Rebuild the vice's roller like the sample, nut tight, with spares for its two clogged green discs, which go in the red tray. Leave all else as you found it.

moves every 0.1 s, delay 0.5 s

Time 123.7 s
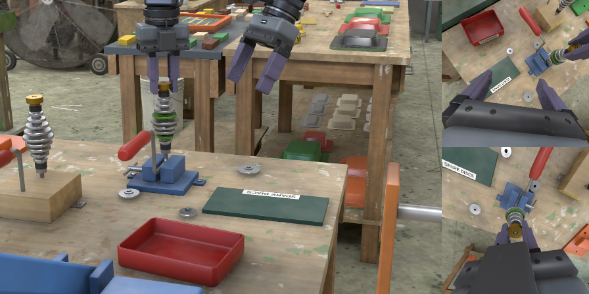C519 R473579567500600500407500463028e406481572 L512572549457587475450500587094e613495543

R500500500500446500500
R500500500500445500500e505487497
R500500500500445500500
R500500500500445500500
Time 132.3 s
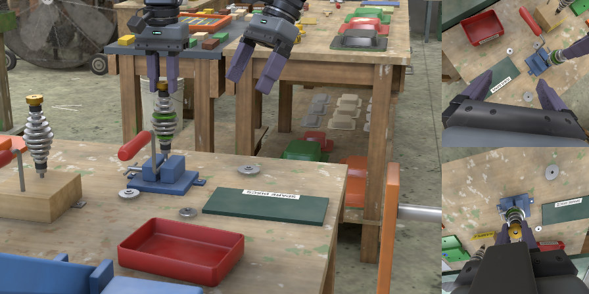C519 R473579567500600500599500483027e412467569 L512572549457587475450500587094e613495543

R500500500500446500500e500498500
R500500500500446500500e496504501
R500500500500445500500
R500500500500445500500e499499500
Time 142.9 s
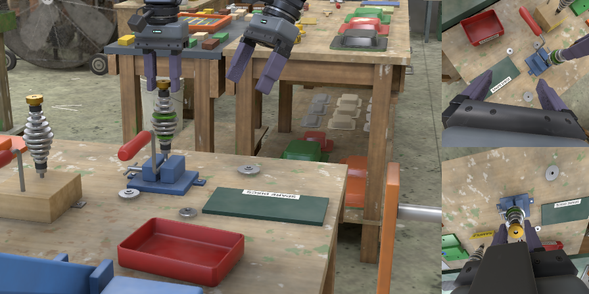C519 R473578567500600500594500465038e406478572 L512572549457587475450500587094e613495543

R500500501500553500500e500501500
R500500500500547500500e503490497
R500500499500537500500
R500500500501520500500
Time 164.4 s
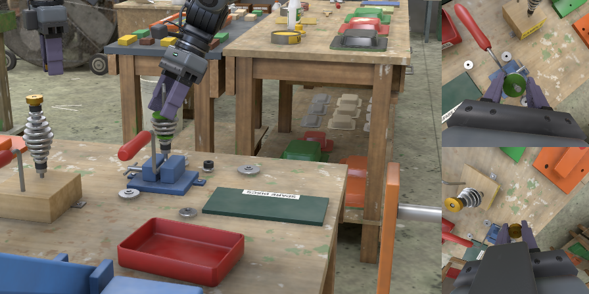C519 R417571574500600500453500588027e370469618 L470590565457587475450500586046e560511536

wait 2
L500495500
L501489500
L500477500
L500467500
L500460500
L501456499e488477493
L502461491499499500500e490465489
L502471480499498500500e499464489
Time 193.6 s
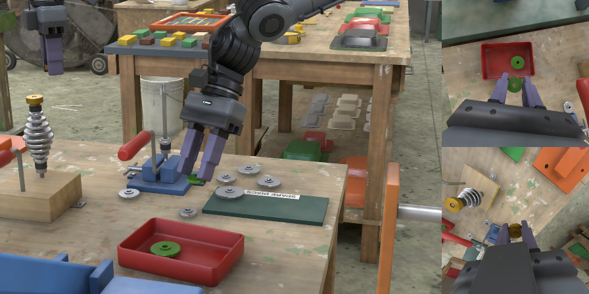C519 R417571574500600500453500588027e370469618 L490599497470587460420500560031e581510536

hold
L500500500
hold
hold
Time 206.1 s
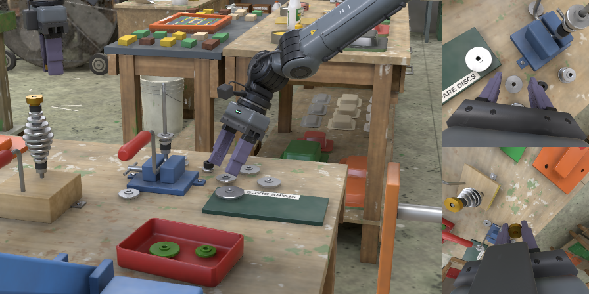C519 R417571574500600500453500588027e370469618 L501619565457587475450500586056e587518542

hold
L500500500500500500460
L500500500500500500460
L500500500500500500460
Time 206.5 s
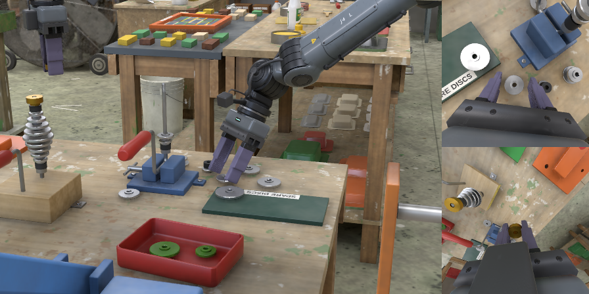C519 R417571574500600500453500588027e370469618 L501624565457587475450500586056e589522545

hold
hold
L500499500500500500460
hold
hold
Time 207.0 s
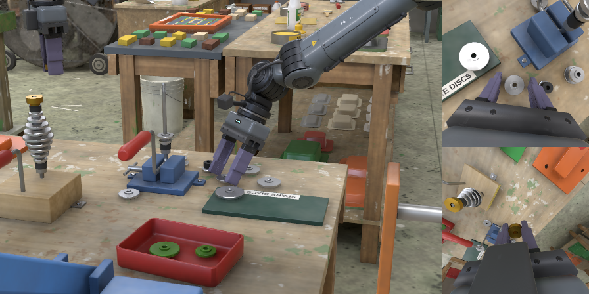C519 R417571574500600500453500588027e370469618 L501624565457587475450500586056e589522545

hold
hold
hold
hold
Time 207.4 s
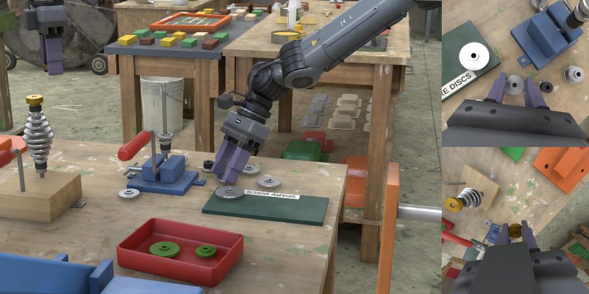C519 R417571574500600500453500588027e370469618 L501624565457587475450500586039e589522545

L500497500
L499491500e509500503
L498478500e516498504
L497467500e515492500
L493459499
L488454500
L484453500
L481454501
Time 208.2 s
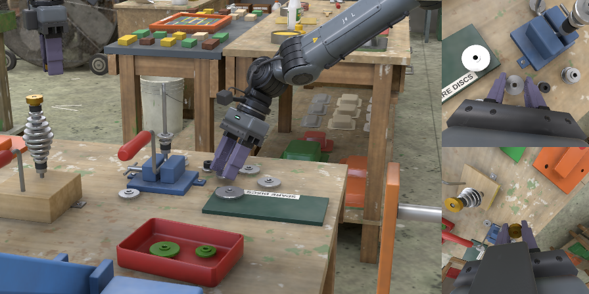C519 R417571574500600500453500588027e370469618 L501621565457587475450500586039e590522545

L478456501e475501493
L476457500e463501491
L473458499e450493486
L470461499e440478480
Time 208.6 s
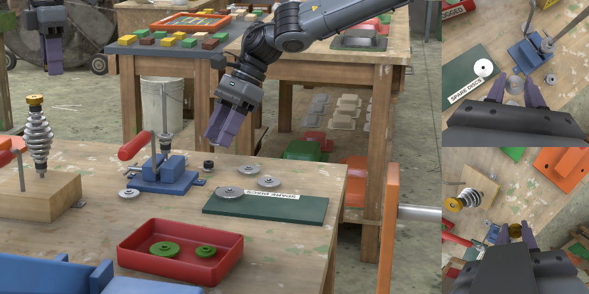C519 R417571574500600500453500588027e370469618 L497602565457586475450500586039e595518544

L468469500e439466480
L469479501e447463485
L475492501e463472492
L482502501e479488498
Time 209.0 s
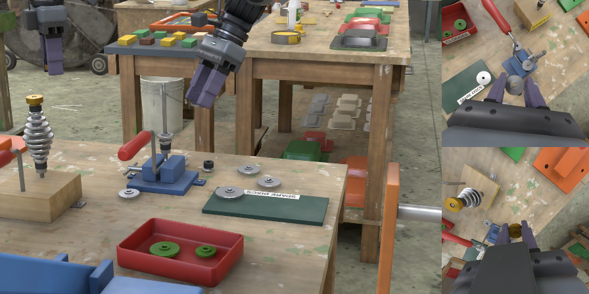C519 R417571574500600500453500588027e370469618 L487583565456586475450500587039e586517541

L491506501
L497506500
L500505500
L500504500
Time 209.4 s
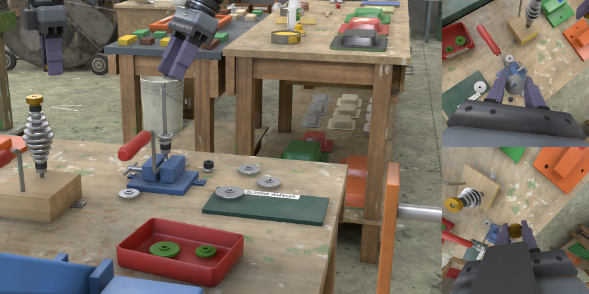C519 R417571574500600500453500588027e370468618 L474570565457586474450500586039e561505534

L500503500
hold
hold
hold
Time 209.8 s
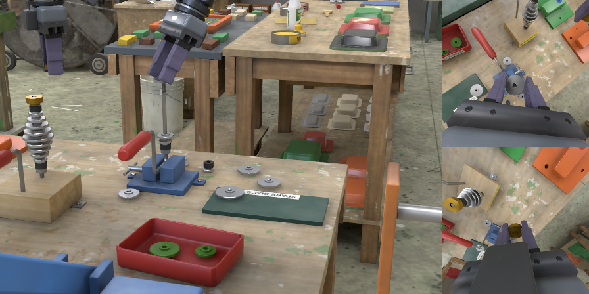C519 R417571574500600500453500588027e370469618 L470573565457587475449500586039e556503534

L500503500
L501506500
L501508500
L500508500
L500506500
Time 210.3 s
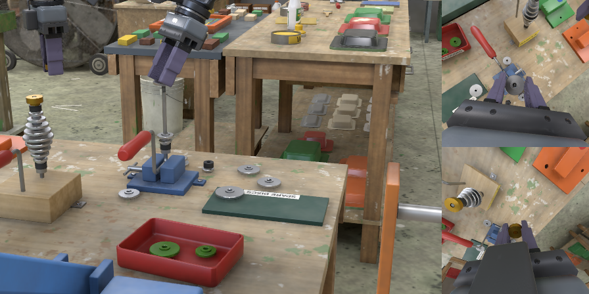C519 R417571574500600500453500588027e370469618 L470574565457587475450500586039e557503534

L500504500
hold
hold
L499502501
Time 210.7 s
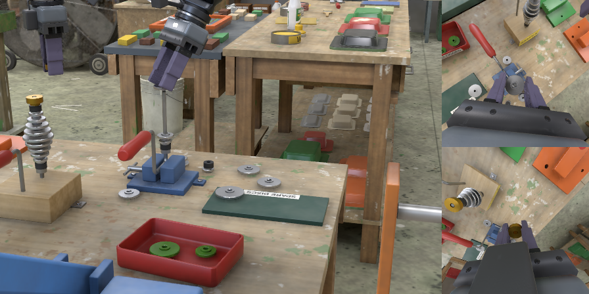C519 R417571574500600500453500588027e370469618 L471577565457586475450500586039e557505534

L499501501
L499501500
hold
L500500499
L501500499
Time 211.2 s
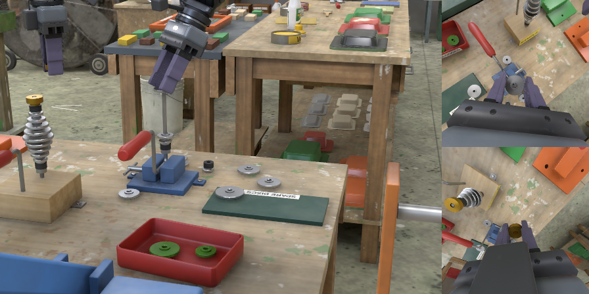C519 R417571574500600500453500588027e370469618 L471577565456586475450500586039e558505535

L501500500
hold
L501500501
hold
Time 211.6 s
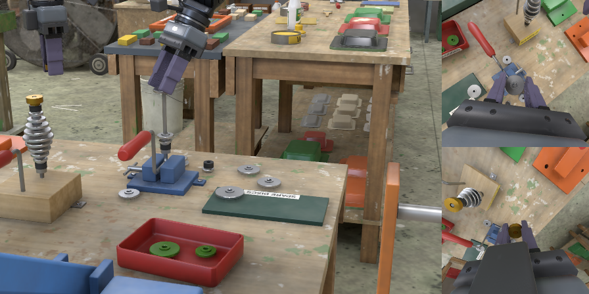C519 R417571574500600500453500588027e370469618 L470578565457587475450500586039e558506535

L500501501
L500501500
L500501500
hold
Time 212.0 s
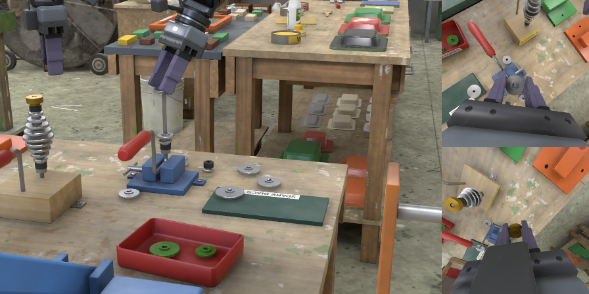C519 R417571574500600500453500588027e370469618 L470578565457586475450500586039e558506535

hold
hold
L500507500
L500517500
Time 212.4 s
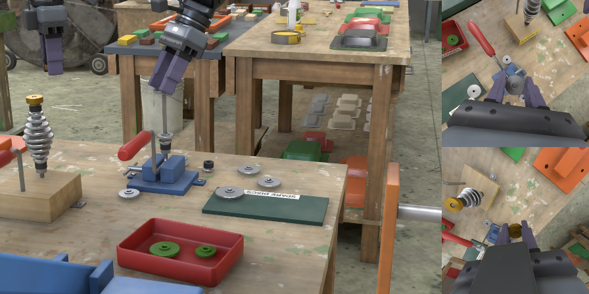C519 R417571574500600500453500588027e370469618 L471578565457587475450500586039e558506535

L500529500
L500536500
L501535500
L501527499
L500517500
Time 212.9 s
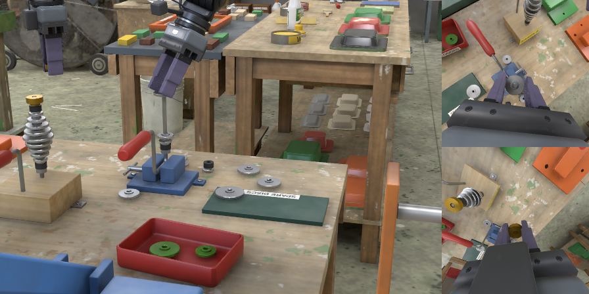C519 R417571574500600500453500588027e370469618 L470581566457587475450500586039e558506535

L500509500500500500514
L500504500
hold
L500500500
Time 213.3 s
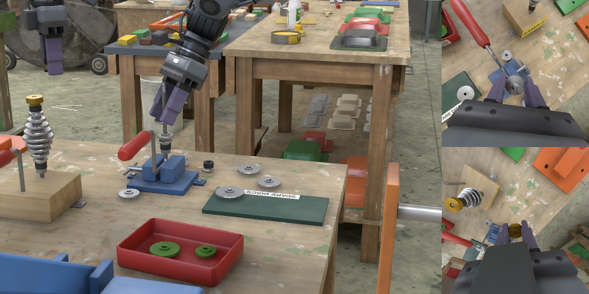C519 R417571574500600500453500588027e370469618 L471595565457587474449500586039e561512537

hold
hold
hold
hold
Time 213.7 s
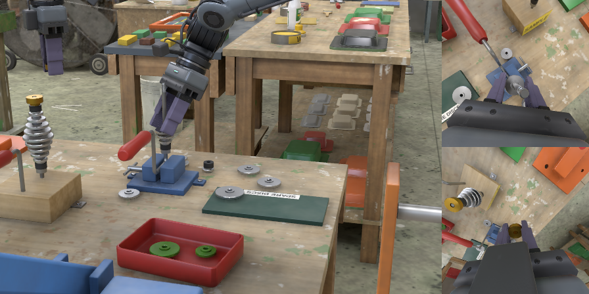C519 R417571574500600500453500588027e370469618 L471599565457587475450500586039e561513538

L506498502
L515496504
L530497504
L542500502500500500509
L550505497
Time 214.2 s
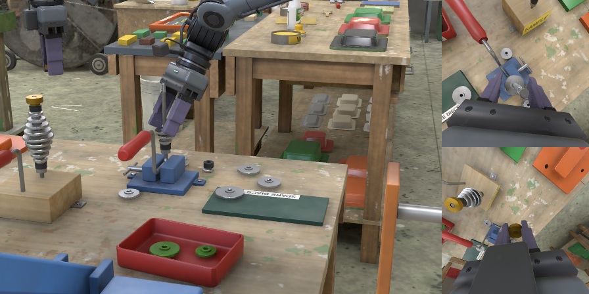C519 R417571574500600500453500588027e370469618 L471599565457587475450500586053e561513538

L551511493
L549516491e552493505
L547520490e561506517
L546525491e562512526
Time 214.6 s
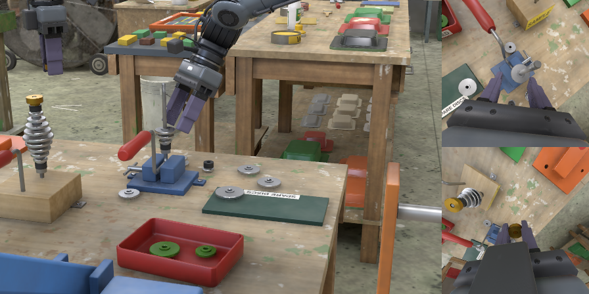C519 R417571574500600500453500588027e370469618 L480598567457587475450500586053e566512537

L542529490e554514531
L534528492e541514530
L526525495e529513526
L517518497e518510518
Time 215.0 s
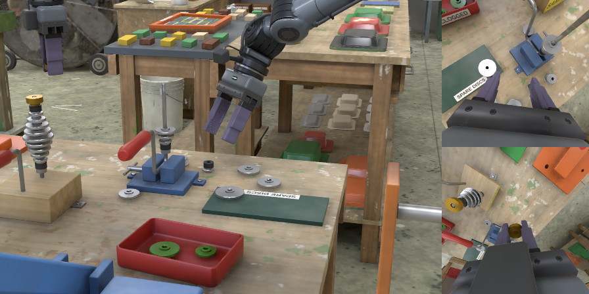C519 R417571574500600500453500588027e370469618 L502603564457587475449500586062e587507536

L509511498e509506510
L503505499e504502504
L501502499e501501502
hold
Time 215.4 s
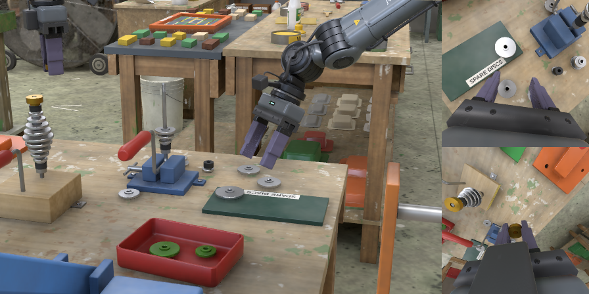C519 R417571574500600500453500588027e370468618 L519615560457587475449500586062e610513548

hold
L500505501
L499511501
L499512501
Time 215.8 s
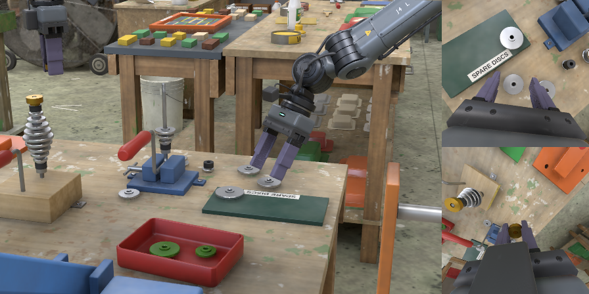C519 R417571574500600500453500588027e370469618 L523619559457586475450500586062e615516554

L500509500
L500505499
hold
hold
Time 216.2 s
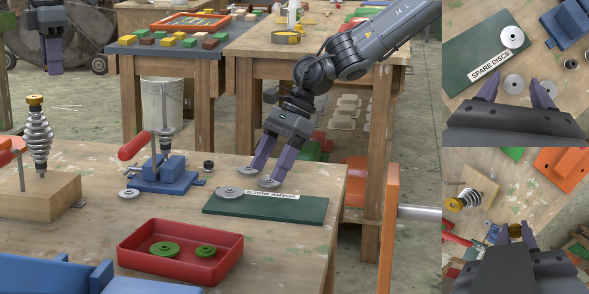C519 R417571574500600500453500588027e370469618 L523621559457587474449500586062e615516554

L500500500500500500460
L500500500500500500460
L500500500500500500460
hold
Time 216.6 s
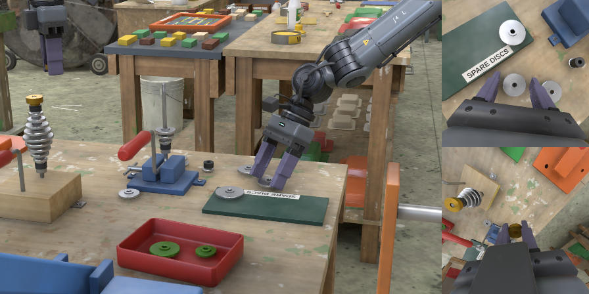C519 R417571574500600500453500588027e370469618 L523624559457587475450500586062e613518554

hold
L500500500500500500460
L500500500500500500490
L500500500500500500490
L500500500500500500490
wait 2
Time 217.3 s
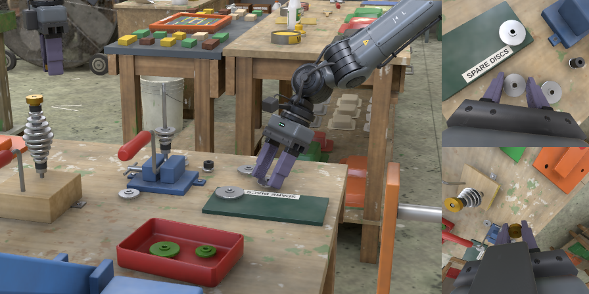C519 R417571574500600500453500588027e370469618 L523624559457587475450500586046e613518554

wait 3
L500496500
L499490500
L495479500
L488468501
L481462502
L474460503
L470460504e483493484
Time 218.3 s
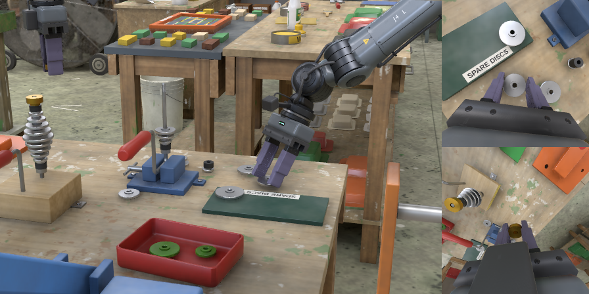C519 R417571574500600500453500588027e370469618 L523623559457587475450500586046e613518554

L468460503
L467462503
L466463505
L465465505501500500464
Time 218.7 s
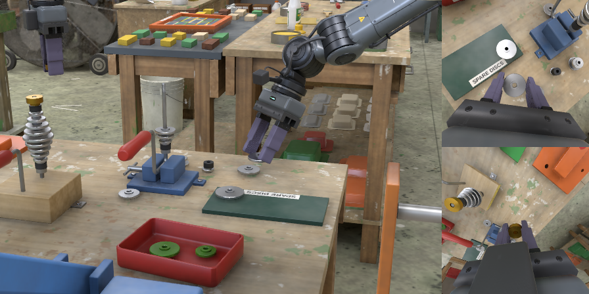C519 R417571574500600500453500588027e370469618 L516609560457587475450500586046e614514552

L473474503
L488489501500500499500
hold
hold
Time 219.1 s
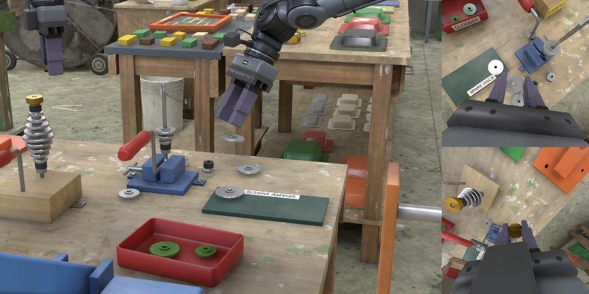C519 R417571574500600500453500588027e370468618 L502591562456586475450500586036e605512545

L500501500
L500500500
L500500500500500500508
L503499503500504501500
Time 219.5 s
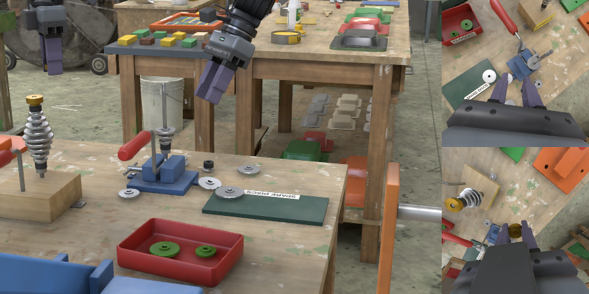C519 R417571574500600500453500588027e370469618 L493582563457587475450500586025e590514540

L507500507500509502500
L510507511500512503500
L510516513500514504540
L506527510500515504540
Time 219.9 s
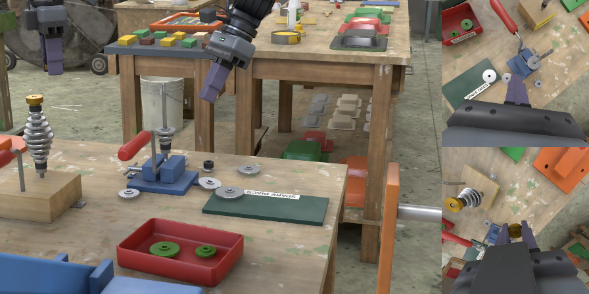C519 R417571574500600500453500588027e370469618 L493583563457587475450500586000e590514540

L502537503499516505540
L498542495499517505540
L496542490500517505540
L494538486500517505531
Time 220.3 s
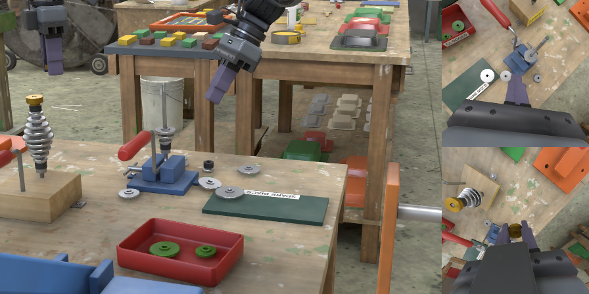C519 R417571574500600500453500588027e370469618 L496585566451585481462499593000e598512542

L494535485500517504500
L495528487500516504500
L496522488499515504500
L498515492499513503500
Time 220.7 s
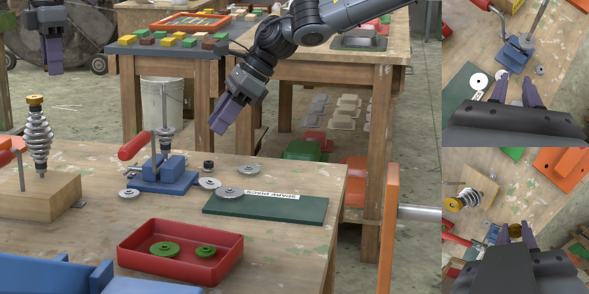C519 R417571574500600500453500588027e370469618 L497601567443582494486498599039e606515547

L499509495500511503500
L499504497500507502500
hold
L500500500500501500500
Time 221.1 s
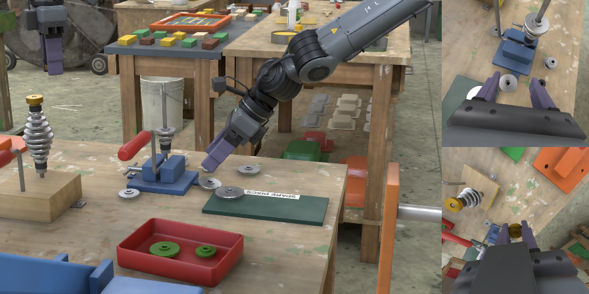C519 R417571574500600500453500588027e370468618 L494615560437578509512498599063e600518547

hold
hold
L499505500500497500500
L498511500499495499500e496506503
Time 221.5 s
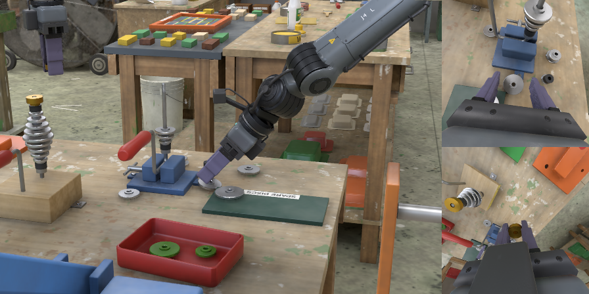C519 R417571574500600500453500588027e370469618 L494619558437575517525499597063e596518545

L497512501499494499500e496507503
L498509500499494500500
L500506500
hold
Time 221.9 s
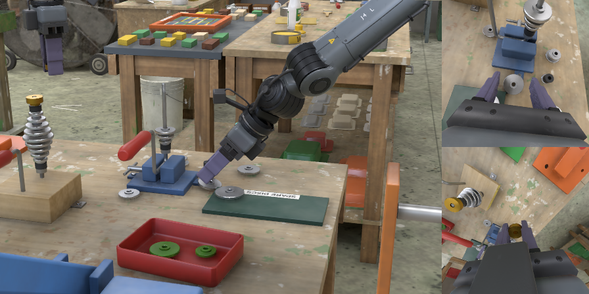C519 R417571574500600500453500588027e370469618 L494619558437575517526499597063e596518545

hold
L500500500500500500460
L500500501500500500460
L500500500500500500460
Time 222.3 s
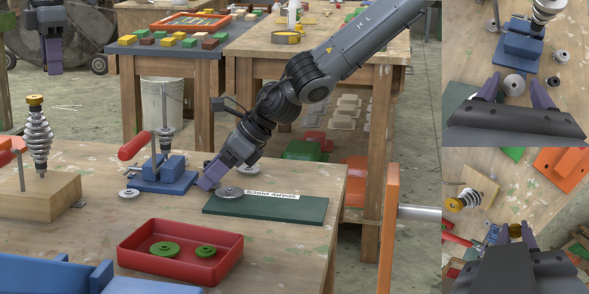C519 R417571574500600500453500588027e370469618 L493623559436576511517500598063e595521546

L500500500500500500460
L500500500500500500490
L500500500500500500490
L500500500500500500490
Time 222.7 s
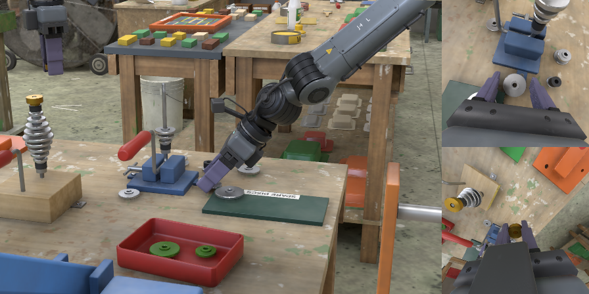C519 R417571574500600500453500588027e370469618 L493624558436576511517501599063e595521547

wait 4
L500496500
L500490500500499500500
L500479499500496499500
L499467499501492498500
L497458499501489497500
L496454501501487496500
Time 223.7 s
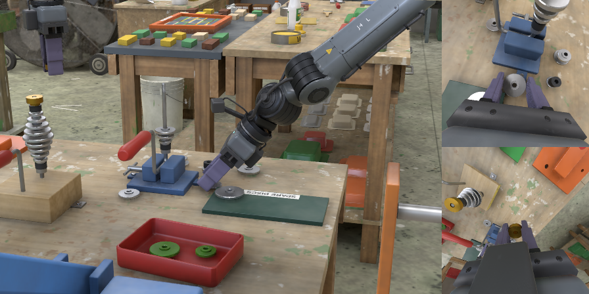C519 R417571574500600500453500588027e370469618 L493624558436576511517501599047e595521547

L493452501501486496500
L491453501501486496500
L488454503501486496500
L484455505501485496500e474487483
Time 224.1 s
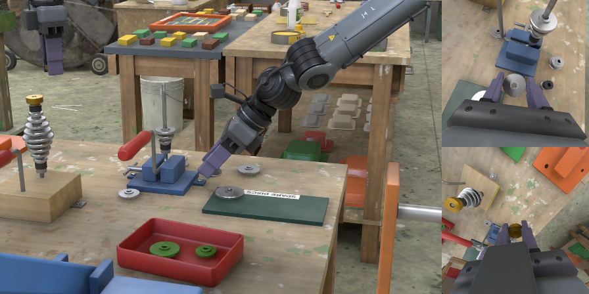C519 R417571574500600500453500588027e370469618 L493614558436577507511500599047e599518546

L479458507501485496500
L474462508501486496500
L471472510500486496500
L471483510500487496500
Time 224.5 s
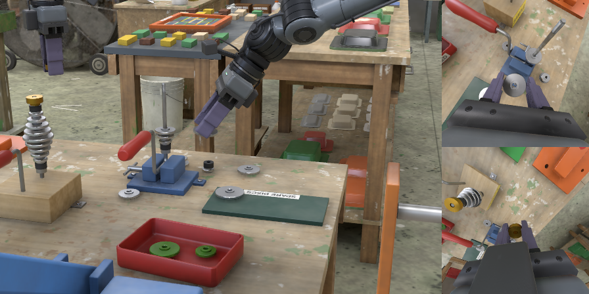C519 R417571574500600500453500588027e370469618 L490594559441581495490498599047e601511543

L475494509501488496500
L483503506501489496500e449492501
L491506503e471489499
L498507501e490492499
